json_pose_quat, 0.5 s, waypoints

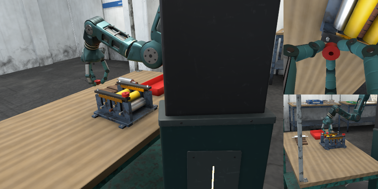R 275 405 163, 1 0 -100, -70 -72 -1, 26, tips 0 -21 152, 19 11 151, -19 11 152. Base. Camera -551 96 411, 92 13 -36, 10 -99 -9
{"arm": {"position": [0.275, 0.405, 0.163], "rotation": [0.004, -0.927, 0.376, -0.003], "gripper": 0.026, "thumb": [0.000, -0.021, 0.152], "index": [0.019, 0.011, 0.151], "middle": [-0.019, 0.011, 0.152]}, "base": [0.000, 0.000, 0.000]}

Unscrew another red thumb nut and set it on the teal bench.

{"arm": {"position": [0.158, 0.322, 0.161], "rotation": [0.000, -0.908, 0.420, -0.001], "gripper": 0.012, "thumb": [0.000, -0.011, 0.148], "index": [0.007, 0.004, 0.146], "middle": [-0.007, 0.004, 0.146]}}
